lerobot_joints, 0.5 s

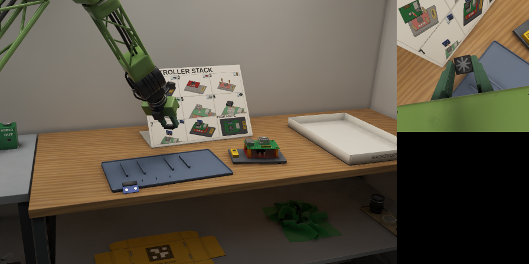R joints -5 39 105 112 8 51, 980 105 926, 60 17 -78, 37 -92 8, 35. Torso joints 580. Base. Camera -23 -894 1402, 71 62 -33, 66 -75 2
{"j1.pos": -4.6, "j2.pos": 39.4, "j3.pos": 105.4, "j4.pos": 112.5, "j5.pos": 7.8, "j6.pos": 50.9, "grip.pos": 34, "t1.pos": 580.0, "forward.pos": 0.0, "left.pos": 0.0, "turn_left.pos": 0.0}

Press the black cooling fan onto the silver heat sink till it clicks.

{"j1.pos": -2.0, "j2.pos": 44.1, "j3.pos": 92.9, "j4.pos": 117.6, "j5.pos": -10.8, "j6.pos": 64.7, "grip.pos": 25, "t1.pos": 580.0, "forward.pos": -0.1, "left.pos": 0.1, "turn_left.pos": 0.0}
